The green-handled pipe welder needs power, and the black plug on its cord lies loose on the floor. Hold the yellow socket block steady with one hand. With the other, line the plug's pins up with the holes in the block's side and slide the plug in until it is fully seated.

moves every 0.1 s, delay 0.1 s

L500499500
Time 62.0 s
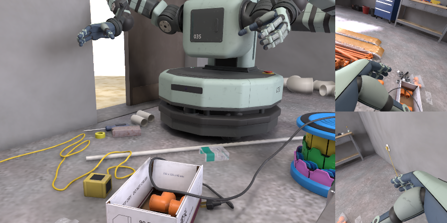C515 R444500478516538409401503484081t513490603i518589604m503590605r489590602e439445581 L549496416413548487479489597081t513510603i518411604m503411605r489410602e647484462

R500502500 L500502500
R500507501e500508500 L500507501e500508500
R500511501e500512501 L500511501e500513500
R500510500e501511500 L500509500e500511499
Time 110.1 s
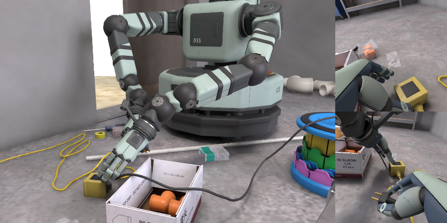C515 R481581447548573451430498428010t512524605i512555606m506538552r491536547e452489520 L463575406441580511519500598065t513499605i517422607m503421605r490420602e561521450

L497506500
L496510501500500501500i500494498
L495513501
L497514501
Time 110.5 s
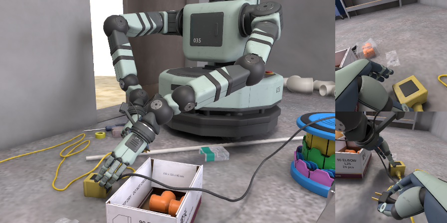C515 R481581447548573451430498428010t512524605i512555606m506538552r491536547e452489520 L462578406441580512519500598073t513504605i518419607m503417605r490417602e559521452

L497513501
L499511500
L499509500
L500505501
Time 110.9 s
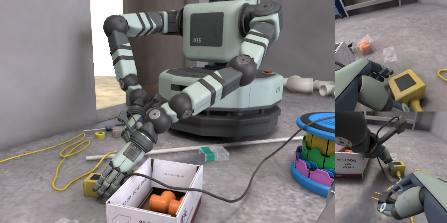C515 R481581447548573451430498428010t512524605i512555606m506538552r491536547e452489520 L461584406441580512519500598073t513504605i518419607m503417605r490417602e554522455

L500501501
hold
Lr499500500
Rt503521493i504480493 Lt500499500i500495499m500501500
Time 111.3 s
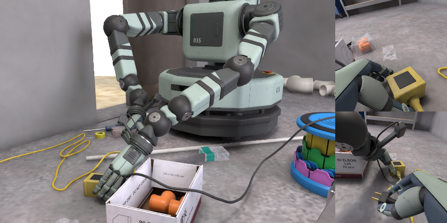C515 R481581447548573451430498428010t512524605i512555606m506538552r491536547e452489520 L461585406441580512519500598073t513504605i518419607m503417605r490417602e553522456

Rt503522493i504479492 Lt500496500i500498499m500505500r500504500
Lt500495500i500499499r500505500
Ri502478492 Lt500496500i500500499m500505500
Lt500496500i500498499m500505500r500505500
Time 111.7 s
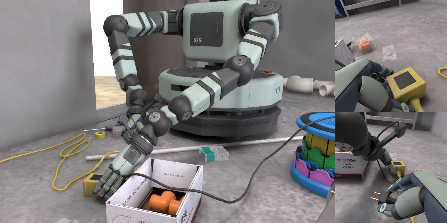C515 R481581447548573451430498428010t512524605i515554606m506538552r491536547e452489520 L460585406441580512519500598067t513500605i517420607m503421605r489420602e553522456

Lt500496500i500497498m500505500r500505500
Lt500496500i500494498m500505500r500505500
Lt500496500i500492498m500505500r500505500
Lt500496500m500505500r500505500
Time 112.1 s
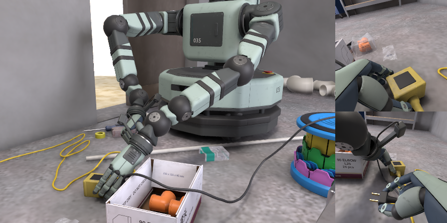C515 R481581447548573451430498428009t510524605i520553606m506538552r491536547e452489520 L460585406441580512519500598060t513496605i517420607m503427605r489426602e553522456

Lt500496500m500505500r500505500
Lt500496500m500505500r500505500
Lt500496500m500505500r500505500
Lt500496500m500505500r500505500
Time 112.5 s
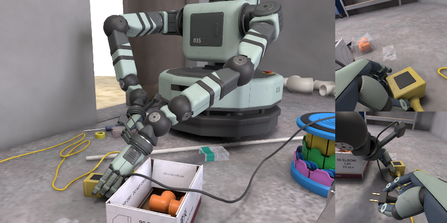C515 R481581447548573451430498428009t510524605i520553606m506538552r491536547e452489520 L461585406441580512519500598055t513491605i517413605m503433605r489432602e553522456

Lt500496500m499500500r500505500
Lt500490499i500506502m500503499r500495500
Lt502475495i500515503m500508498
R499499500 Lt503462488i500524503m501513497
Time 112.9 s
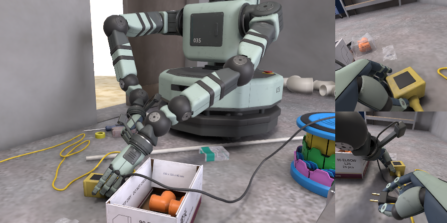C515 R481581447548573451430498428009t510524605i520553606m506538552r491536547e452489520 L460585406441580512519500598051t513488605i517416606m503434605r490433602e553522456

R492494502500499500500 L500493500500500500500t503463487i500521501m501515497r500499500
R483488506499499499500 L500486501500501500500t503466487i500515499m501518496r500502500
R474484507499498499500 L499478503500505500500t503467486i499514498m501520495r500504500
R467483505 L500477505500509500500t503467486i499514498r500504500
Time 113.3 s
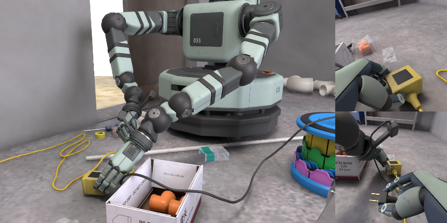C515 R476577449549572451431498428009t509524605i520553606m506538552r491536547e450487522 L460582406441580513521500598037t514480604i518430608m503431606r490431602e555522454

R462483499499498500500 L502477505500513501500m500521495
R461485495499498499500 L503479506501515501500e513494489
R461488489499498499500 L504483507501516500500t502467485i500515498m501522495r500502500
R462491484499498499500 L504486508500516500500
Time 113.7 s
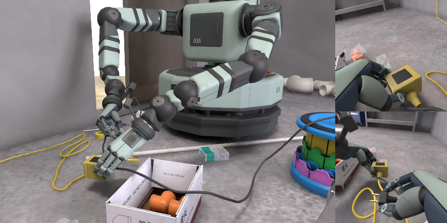C515 R460571448551572452433498426009t509524605i520553606m506538552r491536547e445482528 L461573409444580524539500592037t515480604i516430607m502431606r490434602e561519449

R467494479499498499500 L505489507500515501500
R472498477499498500500 L505493507500513500500
R478501475499498500500 L503495506500509500500
R484502475499498499500 L502497504501506500500
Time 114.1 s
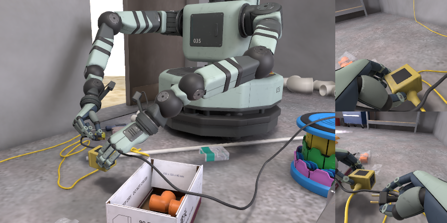C515 R447570438553570453435498424008t508525605i521553606m506538552r491536547e446486527 L463570413451580534557500582036t515479604i517429607m503431606r490435602e563515446

R490503478 L502499502
R495503482499500500500 L501498501500502500500
R498502489 Lt502466485i500517498m501523494r500501500
hold
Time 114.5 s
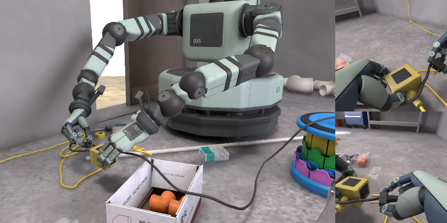C515 R443571430555569453437498422008t508525605i521553606m506538552r491536547e450495523 L464570413452580537561500580036t515479604i517429607m503431606r490435602e563514445

hold
hold
hold
R501500497505502500500
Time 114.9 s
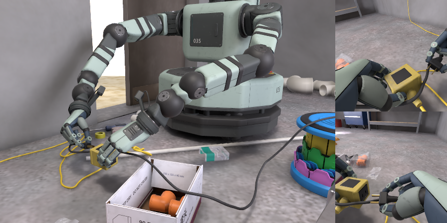C515 R443572429555569453437497423008t508525605i521553606m506538552r491536547e451497523 L464570413452580537561500580036t515479604i517430607m503431606r490436602e563514445

R502501495510504499500t506518495i495483494
R503500493512504499500t506517495i495484494
R504501493513504499500t506514496i496486495
R503501494511504499500t506515496i499484495
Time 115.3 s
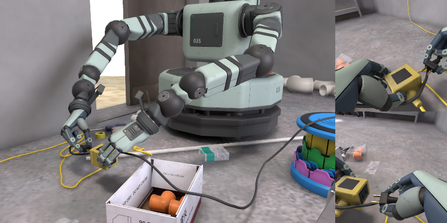C515 R444572427553575460433509426009t507525605i515555607m506538552r492536546e454494520 L464570413452580537561500580036t515479604i517430607m503431606r490436602e563514445

R503501496508503500500t506513497i500486496
Rt506512497i501487496
R501499499501500500500r500500501
Ri502487496m500499501
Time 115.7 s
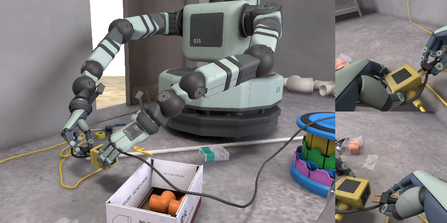C515 R444573426553578466430516430010t508525605i513556607m506538552r491536546e458493516 L464570413452580537561500580036t515479604i517430607m503431606r490436602e563514445

Rt504511498
Ri501488497r500500501
Rm500500501
hold
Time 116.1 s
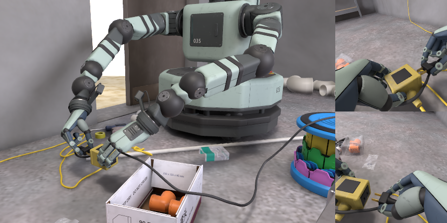C515 R444573426553578466431517430010t510524605i513555606m506537553r491536547e458493516 L464570413452580537561500580036t515479604i517430607m503431606r490436602e563514445

hold
hold
hold
hold
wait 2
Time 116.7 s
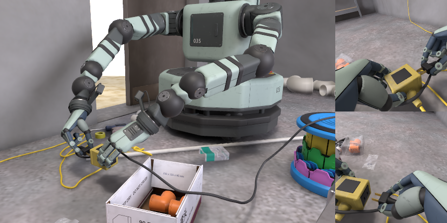C515 R444573426553578466431517430010t511524605i512555606m506537554r491536548e458493516 L464570413452580537561500580036t515479604i517430607m503431606r490436602e563514445

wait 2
R502498500497497500500
R503498499493493499500
R504498499492492498500
R505498499492493498500
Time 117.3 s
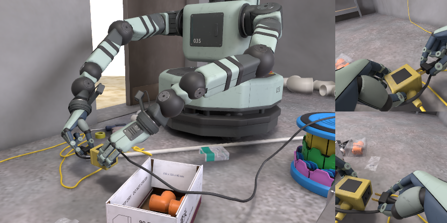C515 R445573425555576465434514426010t511524605i512555606m506537554r491536548e457495517 L464570413452580537561500580036t515479604i517430607m503431606r490436602e563514445

R503498499495495499500
R501499500498498500500
hold
hold
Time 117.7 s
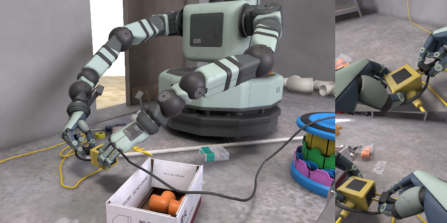C515 R446573425559572464440509420010t511524605i512555606m506537554r491536548e457500518 L464570413452580537561500580036t515479604i517430607m503431606r490436602e563514445

R501500500
R502501499
R503501499
hold
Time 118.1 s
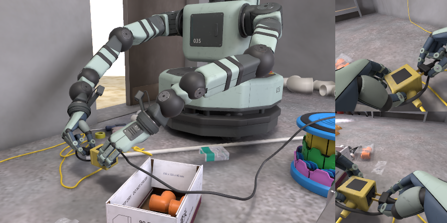C515 R447573425559573464440509421010t511524605i512555606m506537554r491536548e457500518 L464570413452580537561500580036t515479604i517430607m503431606r490436602e563514445

hold
hold
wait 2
R501498500
hold
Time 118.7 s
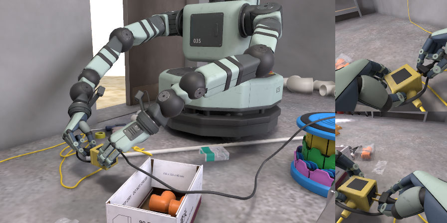C515 R447573424559572464440509421010t511524605i512555606m506537554r491536548e458501518 L464570413452580537561500580036t515479604i517430607m503431606r490436602e563514445

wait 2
R500498502
R499498502
R498498501
hold
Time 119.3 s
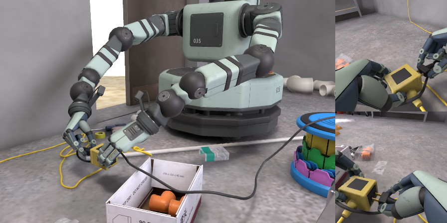C515 R447573425559572464440509421010t511524605i512555606m506537554r491536548e457500518 L464570413452580537561500580036t515479604i517430607m503431606r490436602e563514445

R500498501
hold
hold
hold
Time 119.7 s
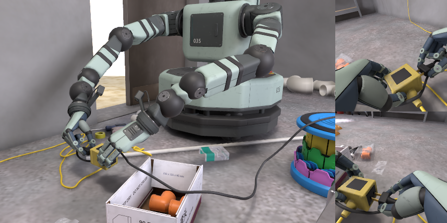C515 R447573425559572464440509421010t511524605i512555606m506537554r491536548e457500518 L464570413452580537561500580036t515479604i517430607m503431606r490436602e563514445

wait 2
R501498500
R502498500
R502498500
R502499499
R502499499
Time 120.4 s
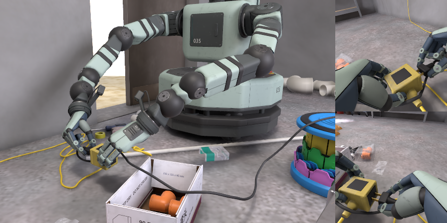C515 R447573425559572464440509421010t511524605i512555606m506537554r491536548e457500518 L464570413452580537561500580036t515479604i517430607m503431606r490436602e563514445

R503499499
R503499499
R504499499
R504499499t502513497i502486497r500500501
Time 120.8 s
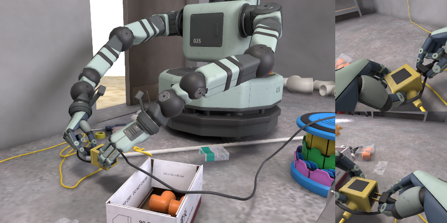C515 R448573424559573464440509421010t511524605i512555606m506537554r491536548e458500518 L464570413452580536560500580036t515479604i517430607m502431606r490436602e563514445

Rt503514496i503485496r500499500
R503499499t503515496i503483495m500500499r500500499
Rt503517495i503481494
R501499501t503519494i503480493 L500499500500500500500
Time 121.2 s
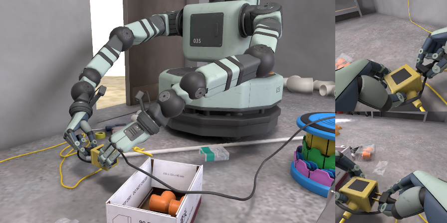C515 R448573424558573464440509421010t511524605i513555607m506537553r491536547e458500517 L464570413452580536560500580036t515479604i517430607m502431606r490436602e564514445

R500498501
L500498501
hold
hold
